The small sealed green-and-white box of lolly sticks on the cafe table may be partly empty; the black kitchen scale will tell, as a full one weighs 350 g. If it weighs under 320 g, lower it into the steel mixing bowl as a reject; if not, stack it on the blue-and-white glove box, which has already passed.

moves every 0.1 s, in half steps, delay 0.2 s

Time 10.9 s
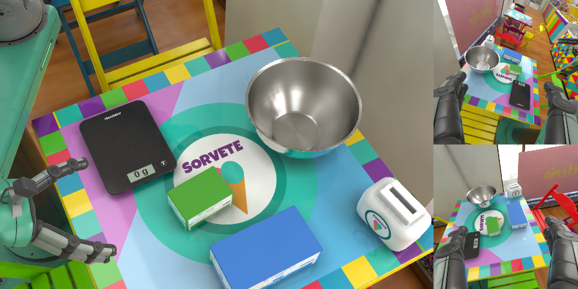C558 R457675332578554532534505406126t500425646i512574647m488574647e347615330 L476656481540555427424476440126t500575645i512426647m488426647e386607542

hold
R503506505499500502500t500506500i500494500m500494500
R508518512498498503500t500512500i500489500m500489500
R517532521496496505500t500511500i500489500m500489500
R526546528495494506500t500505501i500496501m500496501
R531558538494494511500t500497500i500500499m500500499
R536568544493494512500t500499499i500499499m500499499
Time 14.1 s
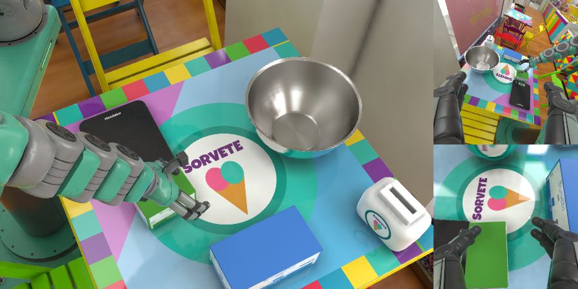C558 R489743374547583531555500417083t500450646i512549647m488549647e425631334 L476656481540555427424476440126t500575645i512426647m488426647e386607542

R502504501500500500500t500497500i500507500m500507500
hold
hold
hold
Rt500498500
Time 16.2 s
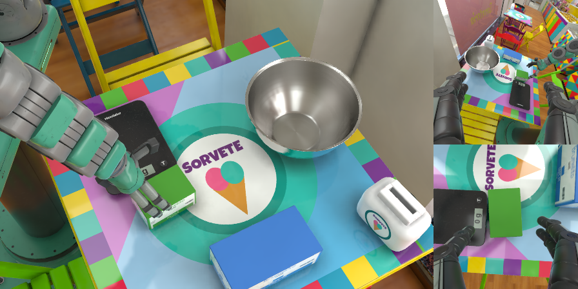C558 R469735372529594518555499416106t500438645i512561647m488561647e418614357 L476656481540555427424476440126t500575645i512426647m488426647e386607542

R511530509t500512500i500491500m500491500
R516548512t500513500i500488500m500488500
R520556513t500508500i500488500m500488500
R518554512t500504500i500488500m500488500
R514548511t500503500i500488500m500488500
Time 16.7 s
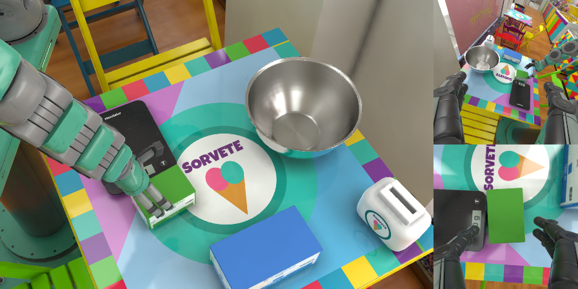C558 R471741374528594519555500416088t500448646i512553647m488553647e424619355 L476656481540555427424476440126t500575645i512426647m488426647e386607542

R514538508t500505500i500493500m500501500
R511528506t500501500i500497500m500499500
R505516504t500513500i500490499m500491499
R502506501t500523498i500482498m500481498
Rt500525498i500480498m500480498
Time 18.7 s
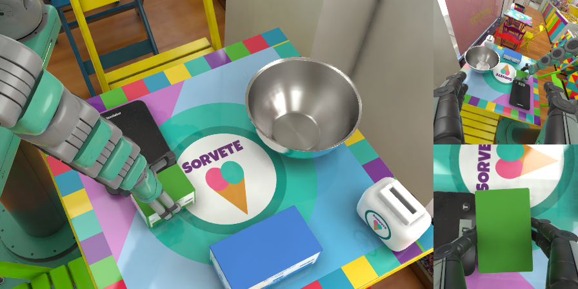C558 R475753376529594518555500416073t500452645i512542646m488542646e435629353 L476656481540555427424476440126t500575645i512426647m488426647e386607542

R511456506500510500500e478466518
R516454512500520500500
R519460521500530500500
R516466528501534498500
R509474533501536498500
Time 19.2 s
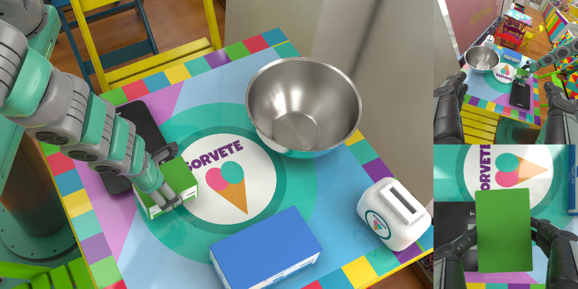C558 R477745378530594516548500412073t500452645i512542646m488542647e431623358 L476656481540555427424476440126t500575645i512426647m488426647e386607542

R505482535500538500500
R498488537500538500500
R493490541500536500500
R488492541500536500500
R485494542500536500500
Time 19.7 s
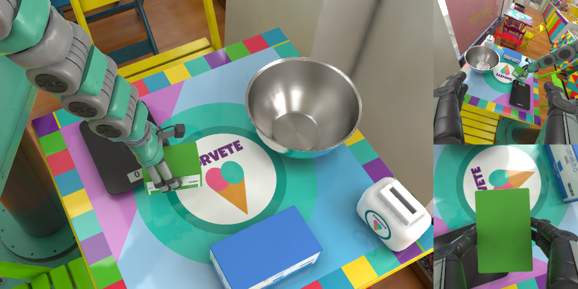C558 R479739387534594505515500401073t500452645i512542646m488542647e429616381 L476656481540555427424476440126t500575645i512426647m488426647e386607542

R482494542500536500500
R476496543500536500500
R474498543500536500500
R471498543500536500500
R466500542500536500500e456516588
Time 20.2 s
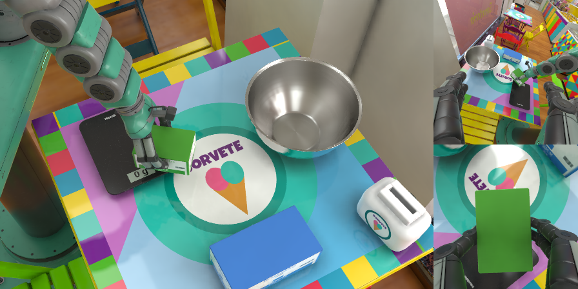C558 R475738398534594493480500402073t500452646i512542646m488542647e422616408 L476656481540555427424476440126t500575645i512426647m488426647e386607542

R464500538500536500500
R461500536502536501500
R460502534502536501500
R461502533500536500500
R460504527500536503500
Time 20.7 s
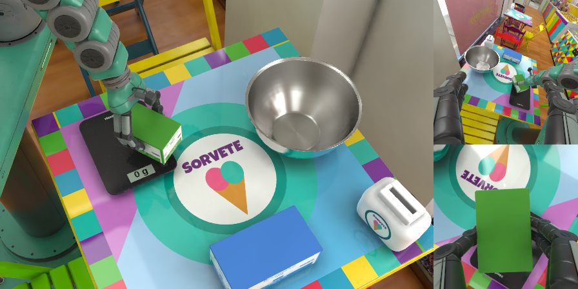C558 R465738408530594482448500415073t500452646i512542646m488542647e409621432 L476656481540555427424476440126t500575645i512426647m488426647e386607542

R461506523500534503500
R466506517502528501500
R470508512502524501500
R478508508500520500500e486514517
R481514505499512502500
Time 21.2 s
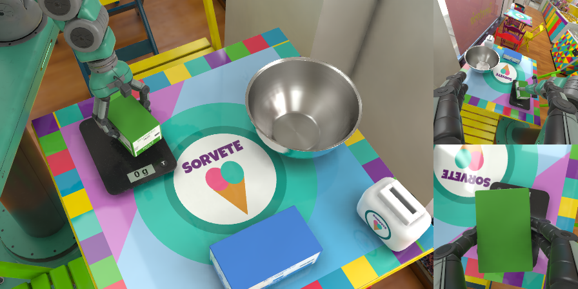C558 R455739415523594474424500435073t500452645i512542646m488542647e396630447 L476656481540555427424476440126t500575645i512426647m488426647e386607542

R484516500500506503500
R490508500
hold
R500500500
hold
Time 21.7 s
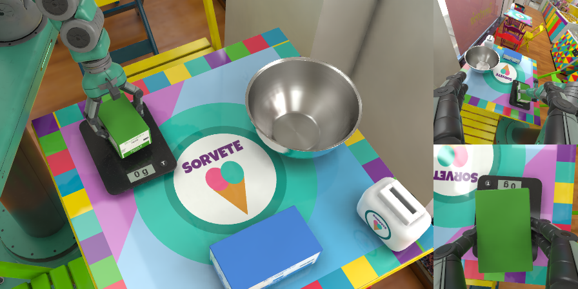C558 R450743416519594471417500444073t500452646i512542646m488542647e394633450 L476656481540555427424476440126t500575645i512426647m488426647e386607542

hold
hold
R500508500
R500520500
R500524500
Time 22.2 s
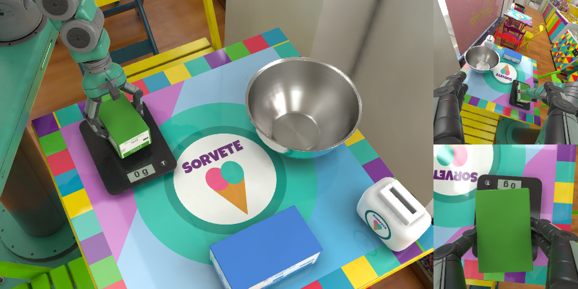C558 R450743416519594471417500444073t500452645i512542646m488542647e394633450 L476656481540555427424476440126t500575645i512426647m488426647e386607542

R500520500
R500516500
R500510500
R498504499
hold
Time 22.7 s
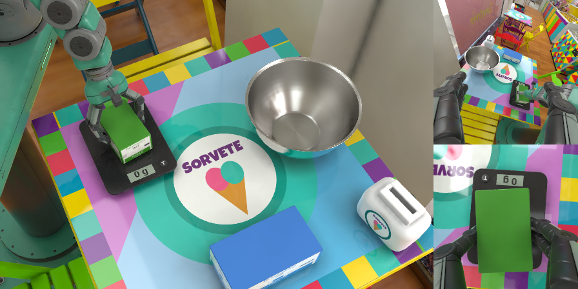C558 R450749416519594471417500444073t500452645i512542646m488542647e398635451 L476656481540555427424476440126t500575645i512426647m488426647e386607542

hold
R500504500t500522498i500482498m500483498
Rt500507500i500494500m500494500
Rt500499500i500501500m500501500
Rt500499500i500501500m500501500
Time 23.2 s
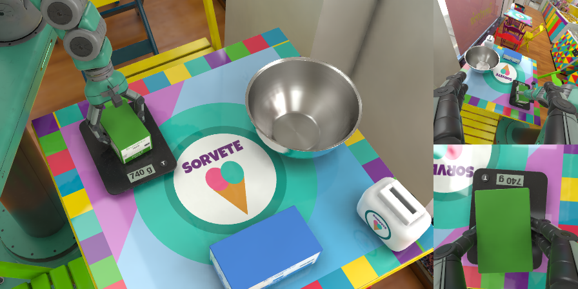C558 R450749416519594471417500444073t500452645i512542646m488542647e398635451 L476656481540555427424476440126t500575645i512426647m488426647e386607542

Rt500499500i500501500m500501500
Rt500498500i500501500m500501500
Rt500495500i500507500m500507500
Rt500489500i500514500m500514500
Rt500490500i500513500m500513500
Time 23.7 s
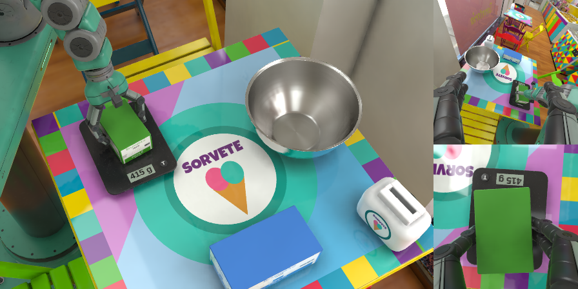C558 R450749416519594471417500444080t500448645i512545646m488545647e399636451 L476656481540555427424476440126t500575645i512426647m488426647e386607542

Rt500495500
hold
Rt500501500
hold
hold
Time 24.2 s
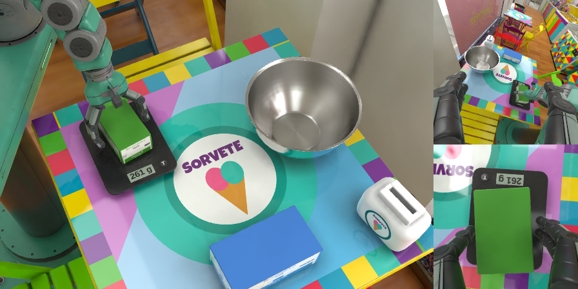C558 R450749416519594471417500444102t500439646i512559647m488559647e399636451 L476656481540555427424476440126t500575645i512426647m488426647e386607542

hold
hold
R500504500495500496500t500506500i500494500m500495500
R499506502492500494500t500511500i500489500m500489500
R499504502491500493500t500511500i500488500m500488500
R500504500491500493500t500508500i500488500m500488500e478522521
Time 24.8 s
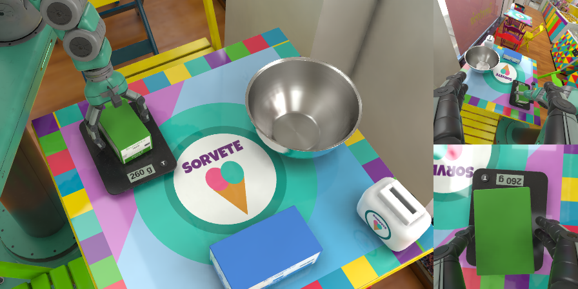C558 R450750416521593470417500444096t500443646i512556647m488556647e398637452 L476656481540555427424476440126t500575645i512426647m488426647e386607542

Rt500499500i500488500m500488500
Rt500492500i500488500m500488500
Rt500501500i500498500m500498500
Rt500517500i500495500m500495500
Rt500530498i500489499m500489499
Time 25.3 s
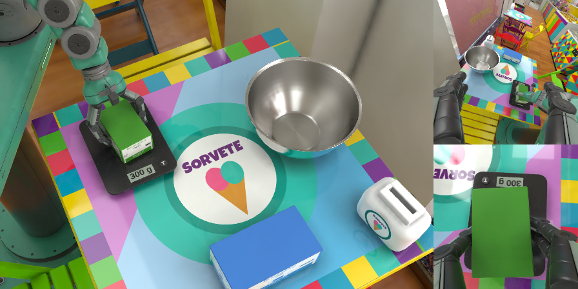C558 R450751416524590465417501444078t500445646i512540647m488540647e393641456 L476656481540555427424476440126t500575645i512426647m488426647e386607542

Rt500529497i500484498m500484498
Rt500529495i500476496m500477496
Rm500476496
Rt500528496
hold
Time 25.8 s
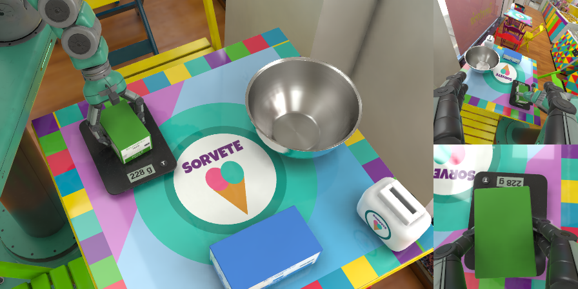C558 R450751416524590465417500444073t500452645i512542647m488542647e394641456 L476656481540555427424476440126t500575645i512426647m488426647e386607542

hold
hold
Re511490496
Re517482491
R500500500500500500500e519482489
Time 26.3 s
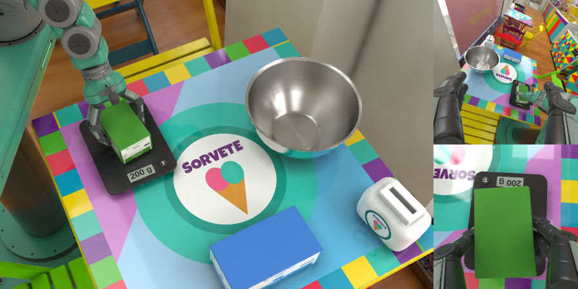C558 R450751416524590465417500444073t500452645i512542647m488542647e394641456 L476656481540555427424476440126t500575645i512426647m488426647e386607542

Re517484491
R497490500
R497476500
R500454500
R504432501
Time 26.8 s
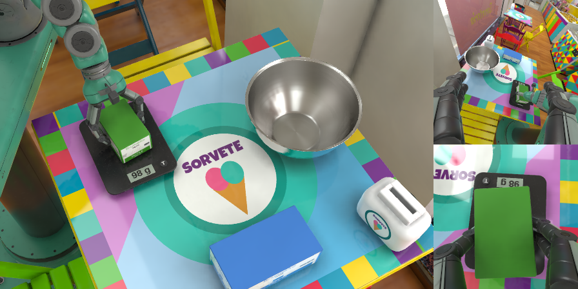C558 R450749416524590465417500444073t500452645i512542647m488542647e397637454 L476656481540555427424476440126t500575645i512426647m488426647e386607542

R519416502500492500500e472448470
R536410503499482502500
R559418506498476499500
R579436504498472499500e529468477
R595454506500470500500
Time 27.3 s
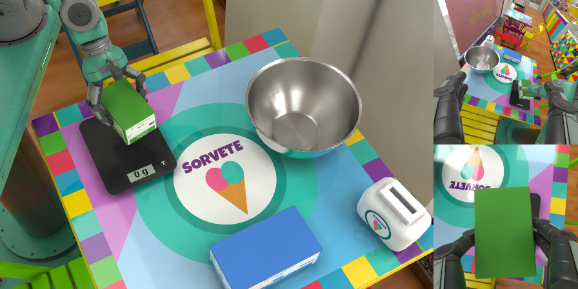C558 R455729417527591467423500437073t500452645i512542647m488542647e390625447 L476656481540555427424476440126t500575645i512426647m488426647e386607542

R602468507500472500500
R605478507501472498500
R607484506500472497500
R609486508500474497500
R609490508502474497500
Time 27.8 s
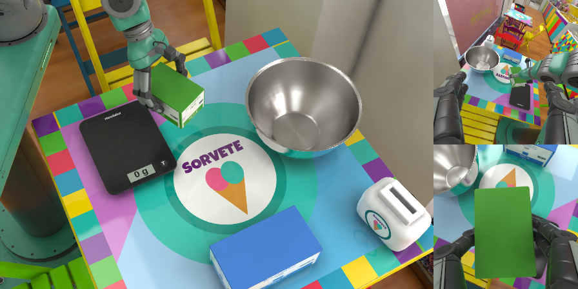C558 R482719418533591475441499419073t500452645i512542647m488542647e406618440 L476656481540555427424476440126t500575645i512426647m488426647e386607542

R609494508502474497500
R607494506502474497500
R609496510501474496500
R608500509500474497500
R608498509501472498500
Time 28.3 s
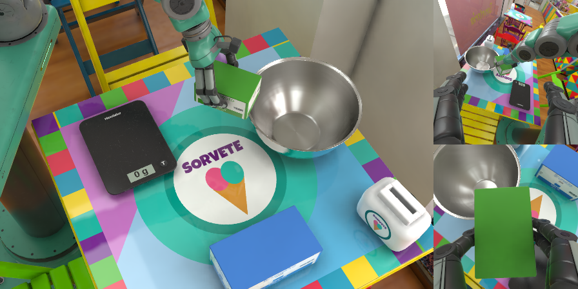C558 R512717421538591483462499408073t500452645i512542647m488542647e430617432 L476656481540555427424476440126t500575645i512426647m488426647e386607542

R606502508502472497500
R600504506502472497500
R593506508502470497500
R577506506502472497500
R556510504501476498500
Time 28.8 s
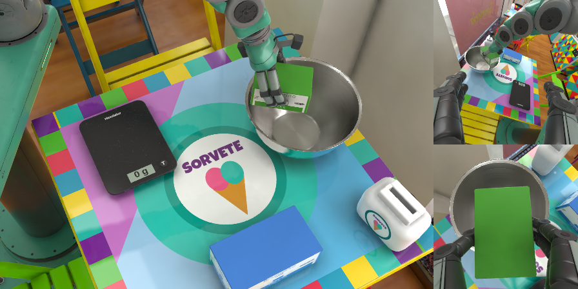C558 R540717423541591493486499401073t500452645i512542647m488542647e454623421 L476656481541555427424476440126t500575645i512426647m488426647e386607542

R537512504502482497500
R520520503501488498500
R508516503
R502508501
hold
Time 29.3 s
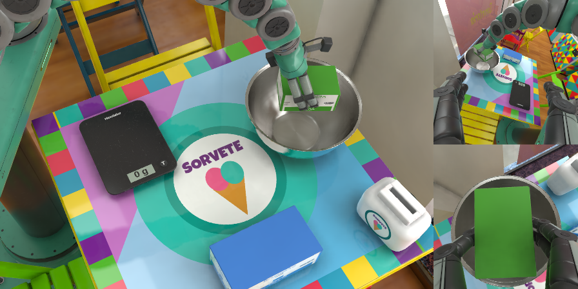C558 R552721424542591501503499400073t500452645i512542647m488542647e467629413 L476656481540555427424476440126t500575645i512426647m488426647e386607542

hold
hold
R500514500
R500534500
R500558500
R499572502
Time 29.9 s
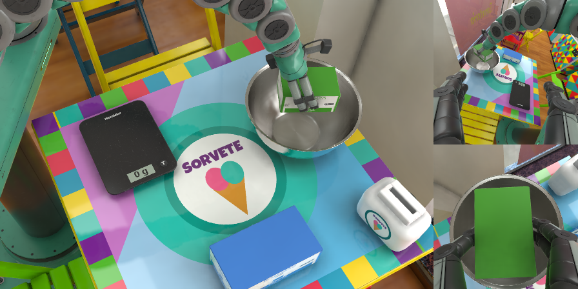C558 R552723424542591501503500400073t500452645i512542647m488542647e467630413 L476656481540555427424476440126t500575645i512426647m488426647e386607542

R499576502
R500570500
R498558499
R500544500
R500532500
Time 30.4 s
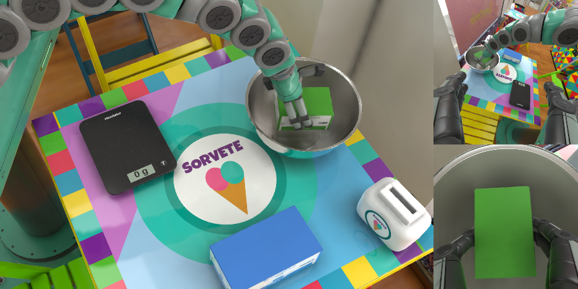C558 R552741424542591501503500400073t500452645i512542647m488542647e472641415 L476656481540555427424476440126t500575645i512426647m488426647e386607542

R497522500
R497510500
hold
R500502500
hold
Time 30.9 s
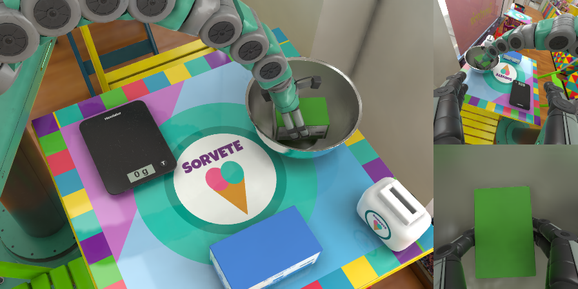C558 R552749424542591501503500400073t500452645i512542647m488542647e474646415 L476656481540555427424476440126t500575645i512426647m488426647e386607542

Rt500521498i500482497m500482497
Rt500507500i500494500m500494500
Rt500499500i500501500m500501500
R500498500t500499500i500501500m500501500
Rt500499500i500501500m500501500
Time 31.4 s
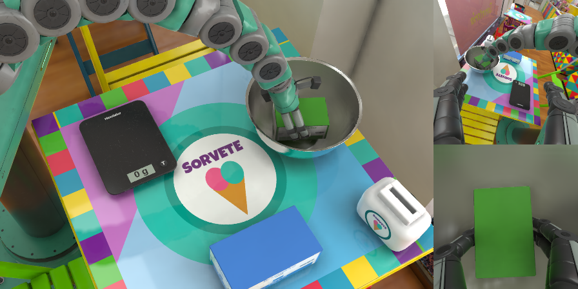C558 R552749424542591501503500400075t500451645i512543647m488543647e474646415 L476656481540555427424476440126t500575645i512426647m488426647e386607542

Rt500498500i500502500m500501500
Rt500495500i500507500m500507500
Rt500490500i500513500m500514499
R500498500t500491500i500512500m500513499
R497486500t500495500
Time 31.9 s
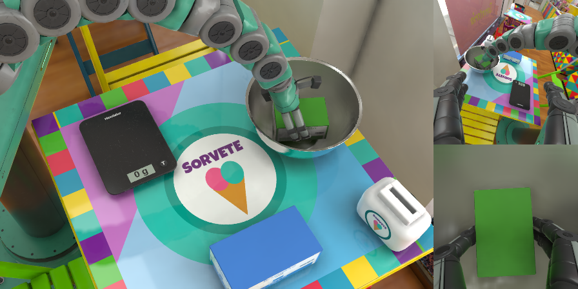C558 R552749424542591501503500400085t500447645i512549647m488549647e474646415 L476656481540555427424476440126t500575645i512426647m488426647e386607542

R493472499m500503500
R490452500
R484432500
R479414501
R473408502e459430493
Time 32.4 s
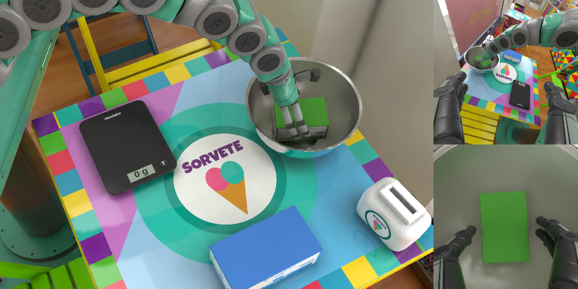C558 R550741424542591501503500400102t500440646i512559647m488560647e472642415 L476656481540555427424476440126t500575645i512426647m488426647e386607542

R467406499
R463410498
R463422498
R463430501
R466444501
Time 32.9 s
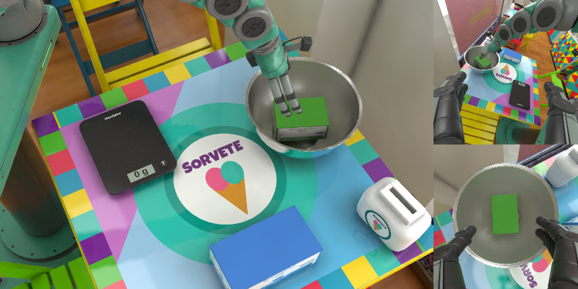C558 R541717423543590501503500400102t500440646i512559647m488559647e459623414 L476656481540555427424476440126t500575645i512426647m488426647e386607542

R469456501
R474466500
R480476499
R490488500
hold
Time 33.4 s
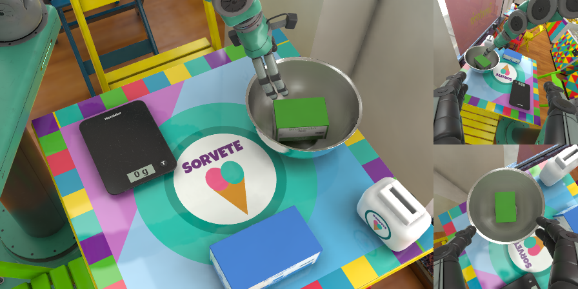C558 R533704423543590501503500400102t500440646i512559647m488559647e448613413 L476656481540555427424476440126t500575645i512426647m488426647e386607542

hold
hold
hold
hold
hold
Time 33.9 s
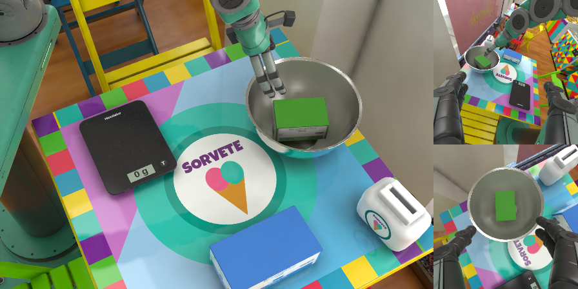C558 R532703423542591501503500400102t500440646i512559647m488559647e447612413 L476656481540555427424476440126t500575645i512426647m488426647e386607542

hold
hold
hold
hold
hold
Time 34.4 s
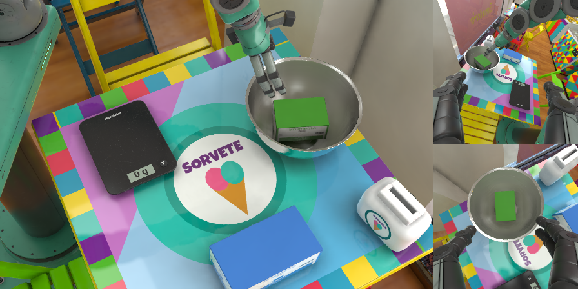C558 R532703423542591501503500400102t500440646i512559647m488559647e447612413 L476656481540555427424476440126t500575645i512426647m488426647e386607542

done
